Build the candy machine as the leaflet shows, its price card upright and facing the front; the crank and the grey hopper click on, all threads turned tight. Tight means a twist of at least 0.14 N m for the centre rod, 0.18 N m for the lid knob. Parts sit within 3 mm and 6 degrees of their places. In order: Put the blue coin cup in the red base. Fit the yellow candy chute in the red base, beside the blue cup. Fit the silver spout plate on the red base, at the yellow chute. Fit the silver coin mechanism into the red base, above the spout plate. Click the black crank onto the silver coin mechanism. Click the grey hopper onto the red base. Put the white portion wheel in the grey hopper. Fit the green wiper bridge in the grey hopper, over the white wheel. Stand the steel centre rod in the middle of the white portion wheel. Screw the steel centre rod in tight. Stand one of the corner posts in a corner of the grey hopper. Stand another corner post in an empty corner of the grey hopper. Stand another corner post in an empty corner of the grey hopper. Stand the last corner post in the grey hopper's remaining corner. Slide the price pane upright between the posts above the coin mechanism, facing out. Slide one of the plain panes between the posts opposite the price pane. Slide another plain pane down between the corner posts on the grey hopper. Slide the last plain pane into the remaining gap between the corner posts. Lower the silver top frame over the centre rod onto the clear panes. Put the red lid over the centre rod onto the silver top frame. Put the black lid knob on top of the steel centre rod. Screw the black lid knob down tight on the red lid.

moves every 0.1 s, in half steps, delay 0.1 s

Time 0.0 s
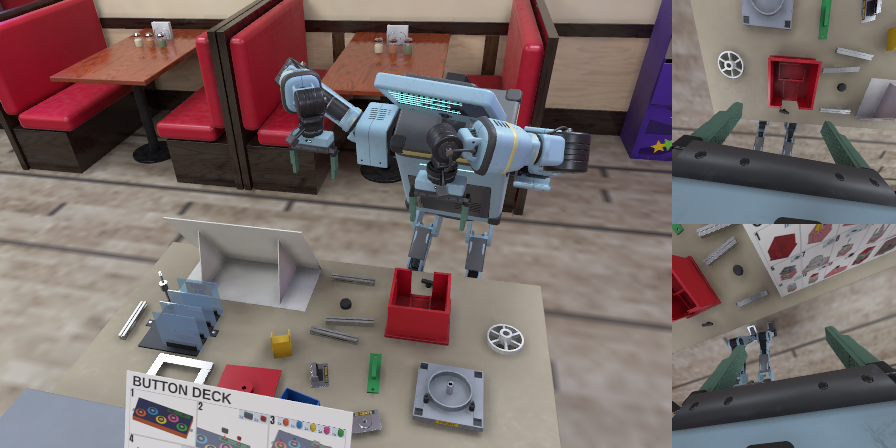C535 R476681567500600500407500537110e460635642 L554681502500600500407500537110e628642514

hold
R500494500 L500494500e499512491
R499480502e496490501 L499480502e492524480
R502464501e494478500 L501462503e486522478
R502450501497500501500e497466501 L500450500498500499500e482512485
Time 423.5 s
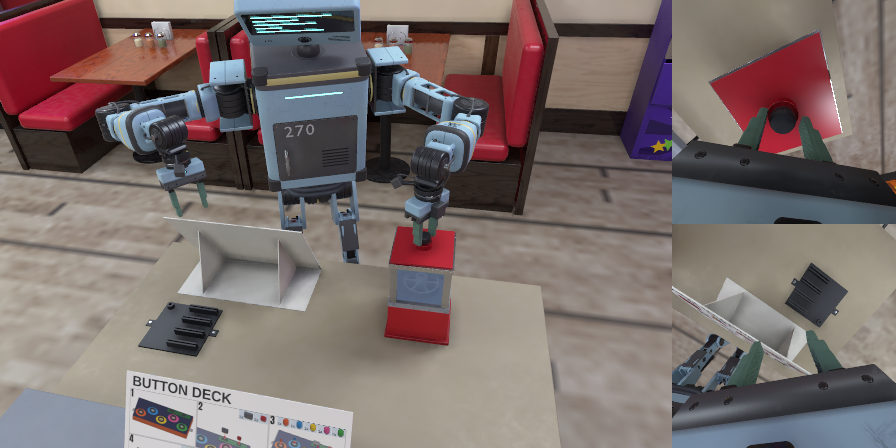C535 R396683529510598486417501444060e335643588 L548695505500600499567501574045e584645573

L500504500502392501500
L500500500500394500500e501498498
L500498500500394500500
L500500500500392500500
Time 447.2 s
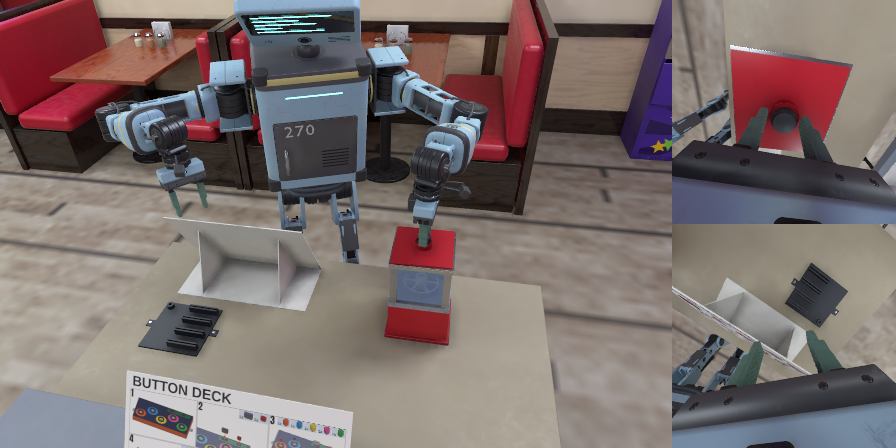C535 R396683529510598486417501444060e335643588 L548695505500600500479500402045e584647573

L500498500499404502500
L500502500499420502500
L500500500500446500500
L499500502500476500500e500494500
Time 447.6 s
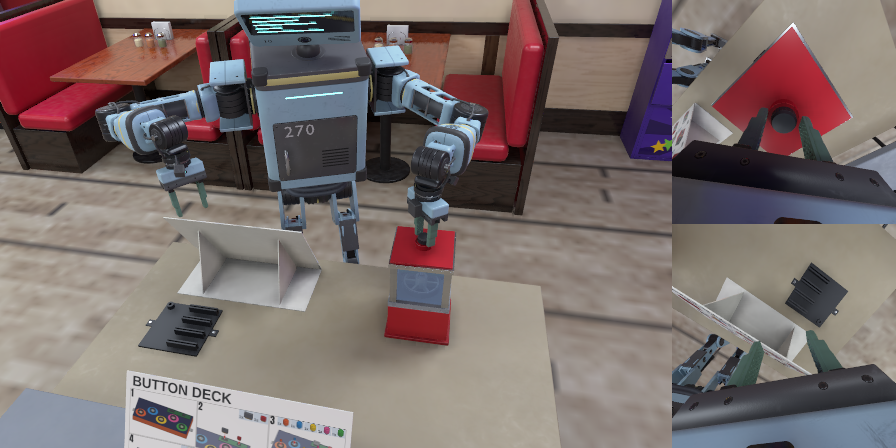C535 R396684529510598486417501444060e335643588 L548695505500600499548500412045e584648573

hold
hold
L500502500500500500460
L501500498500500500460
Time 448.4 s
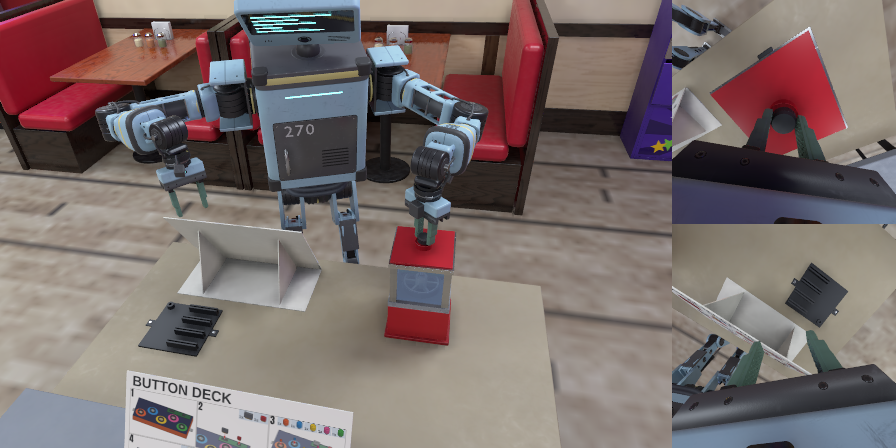C535 R396683529510598486417501444060e335643588 L548695505500600499557500418033e584648573

L500500500500568500500
L500500500500590500500
L500500500501602498500e501492498
L499500502501606498500
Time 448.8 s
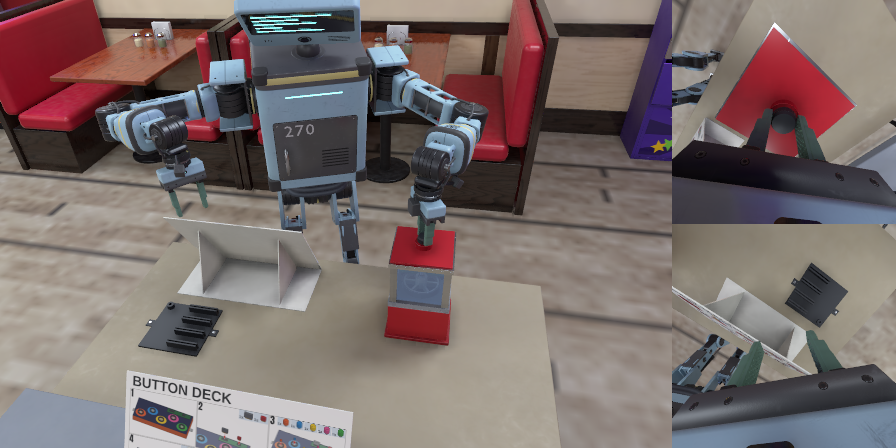C535 R396683529510598486417501444060e335643588 L548695505500600499514499401033e584648573

L499498502500608500500
L499498502500608500500
L499498502500606500500e498494499
L499498502501606498500
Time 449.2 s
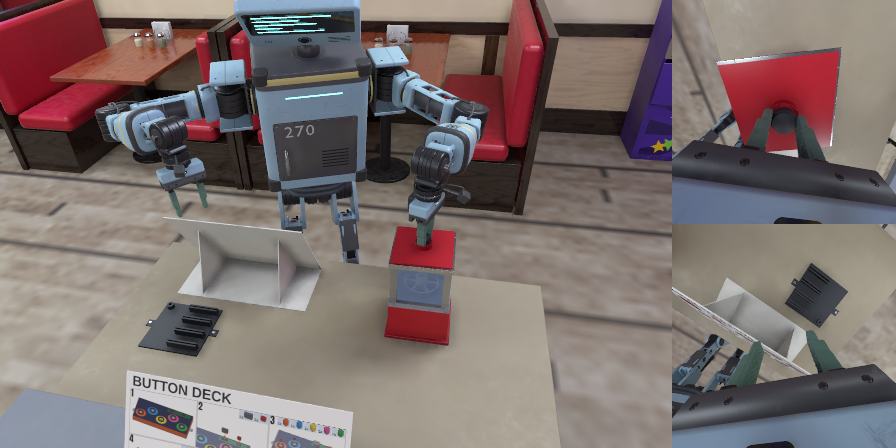C535 R396683528510598486417501444060e335643588 L548695505500600499439499421033e584647573

L499498504501608498500
L501498504503608499500
L501498504503608499500e502492501
L501498504501606498500
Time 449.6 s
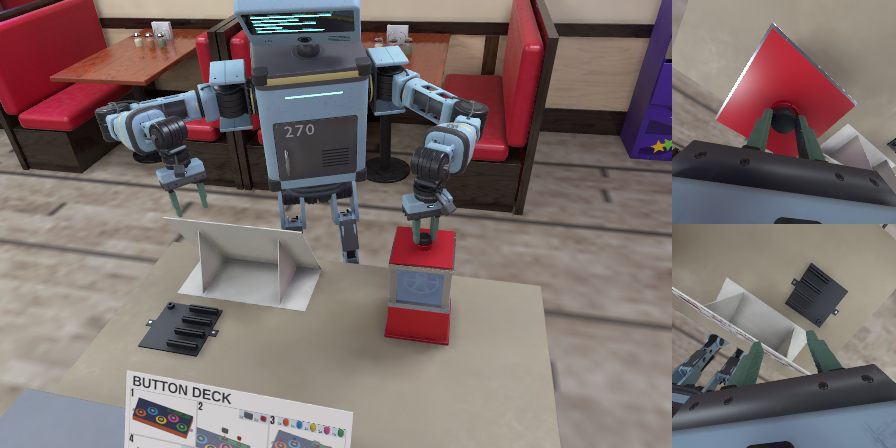C535 R396684528510598486417501444060e335643588 L547695505500600499401500488033e584647573

L502498505501608498500
L503498503501608498500
L503498503501608498500e500492500
L503498503501606498500
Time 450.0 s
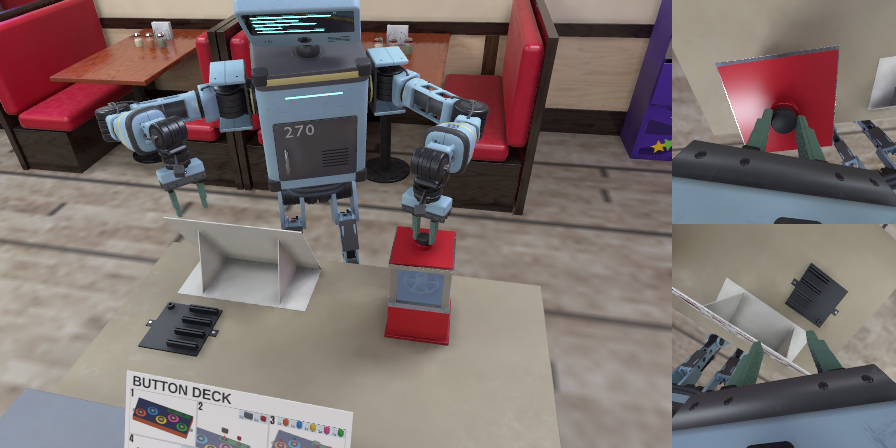C535 R396683528510598486417501444060e335643588 L547695505499600499429500570033e584646573

L503498503501606498500
L503498503499608497500
L506498502499606497500e502494501
L506498502501606498500
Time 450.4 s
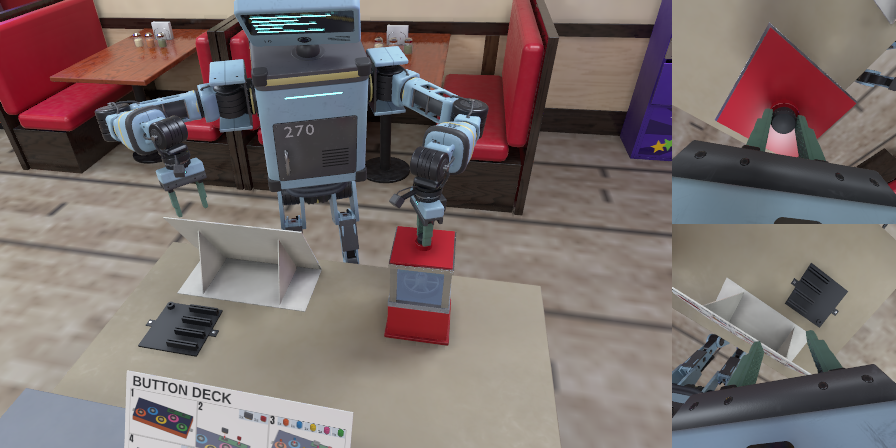C535 R396684529510598486417501444060e335643588 L547695505499600500491500600033e584646573

L504498501498608499500
L504498499498608499500
L504498499498606499500e502492501
L504498499498608499500
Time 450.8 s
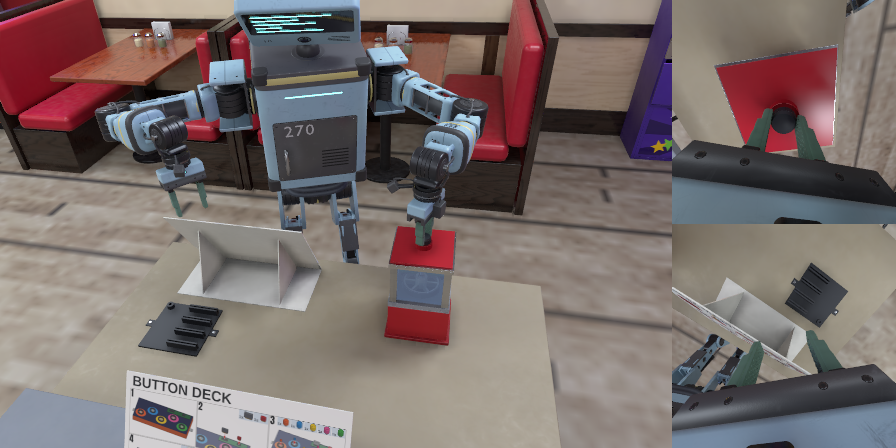C535 R396683529510598486417501444060e335643588 L547695505500600500564500577033e584645573

L504498499500600500500
L503498499500582500500
L503498499498556499500
L503498499498528499500
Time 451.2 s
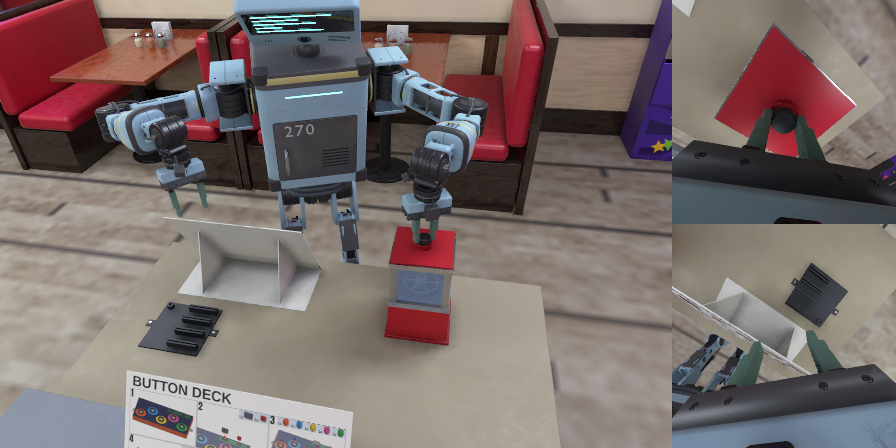C535 R396684529510598486417501444060e335643588 L547695505500600500599500517033e584645573

hold
hold
L503498499500502500519
hold
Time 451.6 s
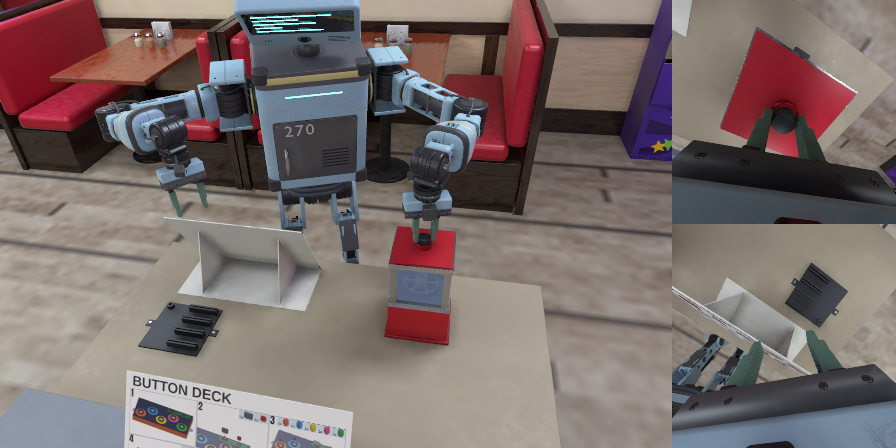C535 R396683529510598486417501444060e335643588 L547695505500600500600500506033e584645573

hold
hold
L500498500
L500490500
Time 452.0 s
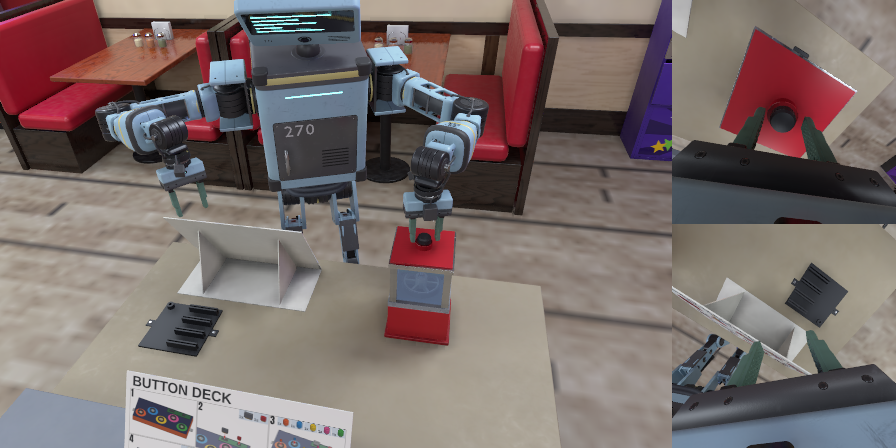C535 R396683529510598486417501444060e335643588 L548695505500600500600500505052e584645573

L500480500
L500468500
L500458500
L500462500e499476497
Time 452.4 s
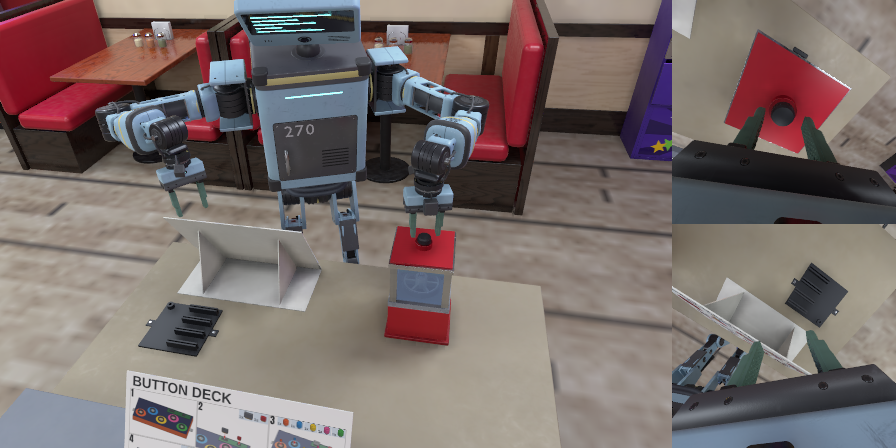C535 R396683529510598486417501444060e335643588 L548690505500600500600500505052e584643573

L498474499
L500488500
L500494500
hold
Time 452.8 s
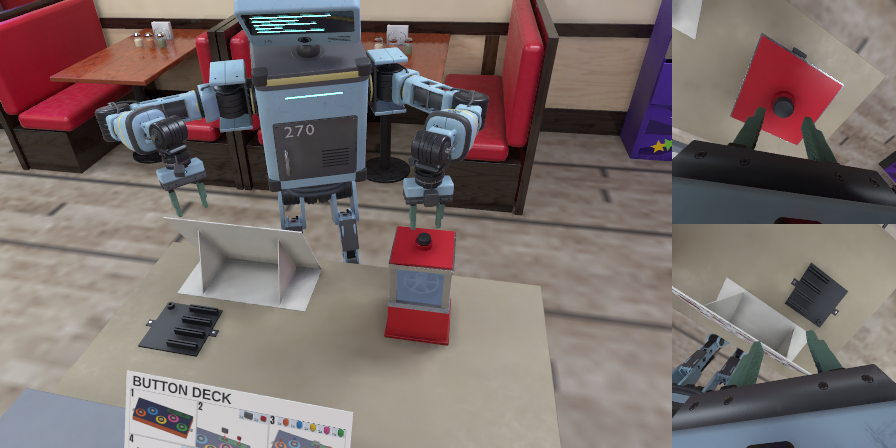C535 R396683529510598486417501444060e335643588 L547685505500600500600500505052e584639573

hold
L499500510
L497500527
L497500546
L495500564
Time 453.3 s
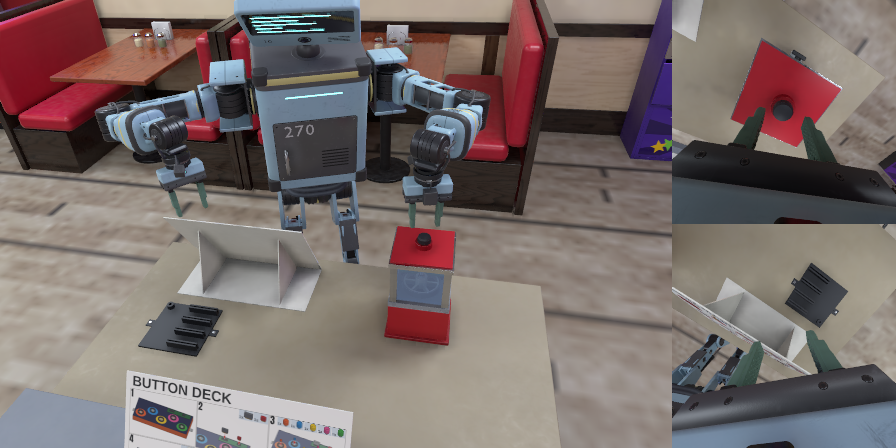C535 R396684529510598486417501444060e335643588 L547685509500600499600500505052e588640576

L494500580
L490500592e548500546
L490500598e547498548
L490500598e541498548
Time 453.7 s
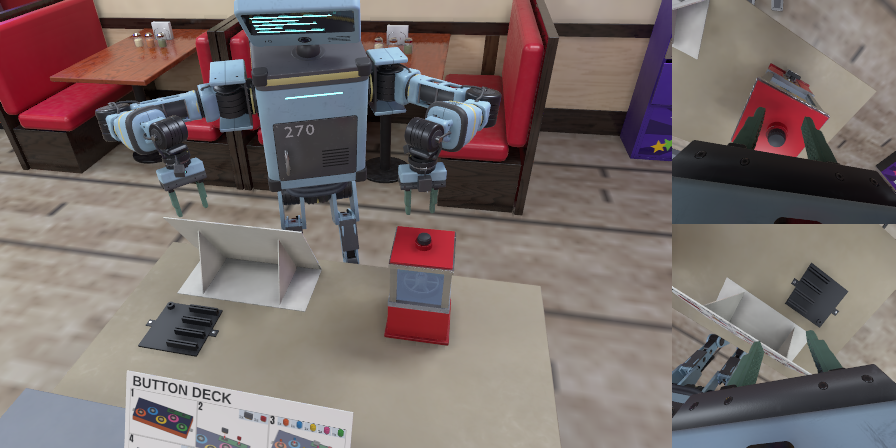C535 R396683529510598486417501444060e335643588 L546685524500600499600500505052e595641583

L490502598
L491498594
L492502586
L494500574
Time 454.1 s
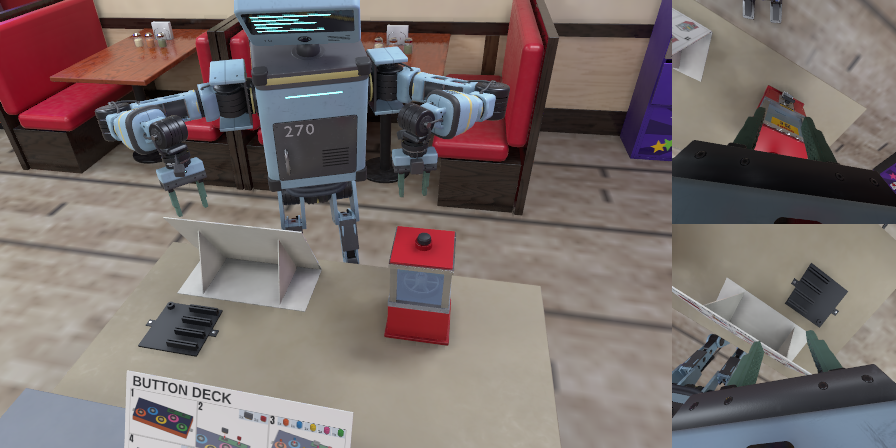C535 R396683529510598486417501444060e335643588 L544685545500600499600500505052e604641593

L495500553
L497500535
L499500516
hold
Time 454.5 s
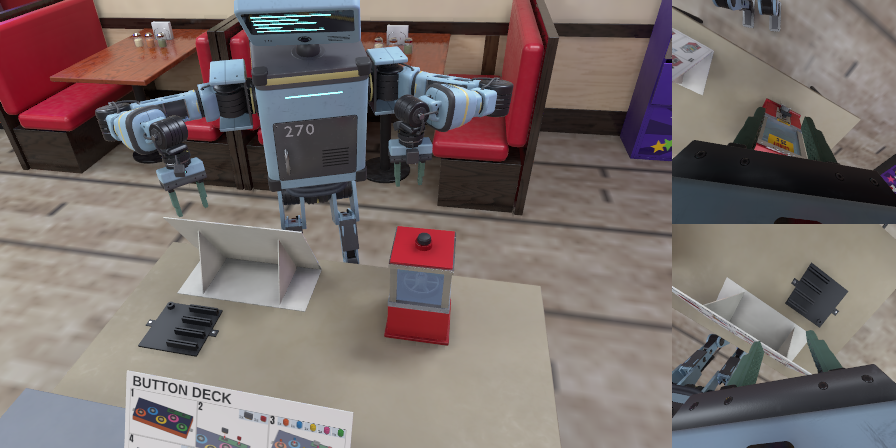C535 R396683529510598486417501444060e335643588 L543685557500600499600500505052e607641598

hold
hold
hold
hold
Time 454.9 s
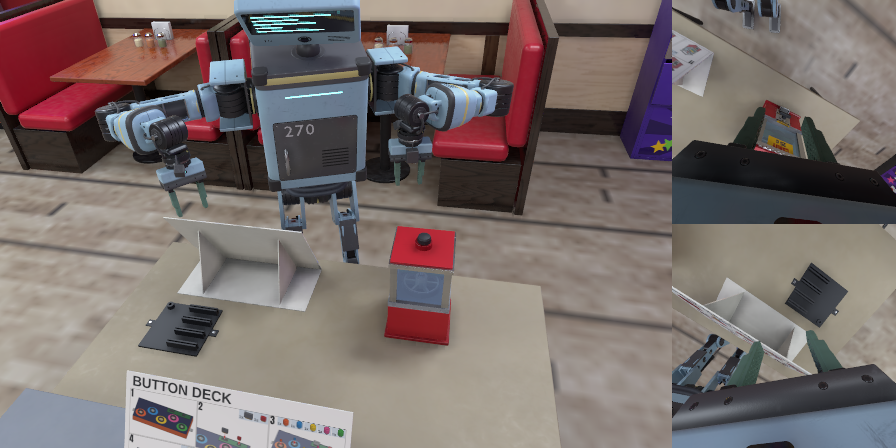C535 R396683529510598486417501444060e335643588 L543685558500600499600500505052e608641599

hold
hold
hold
hold
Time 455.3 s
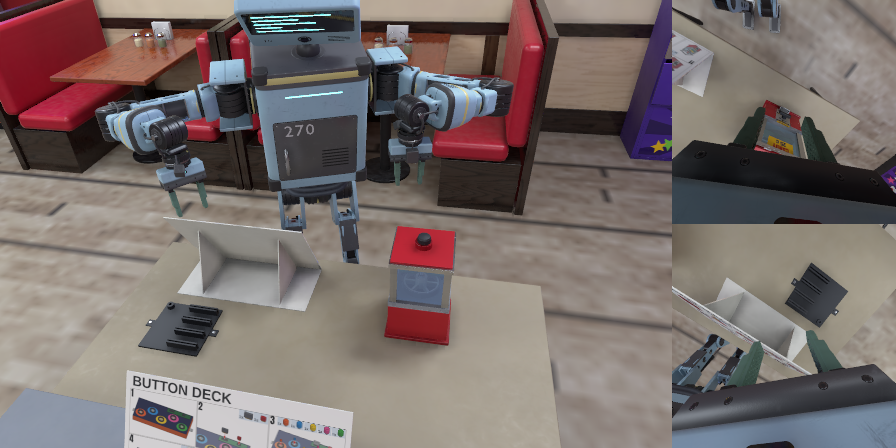C535 R396683529510598486417501444060e335643588 L543685557500600499600500505052e607641599

done
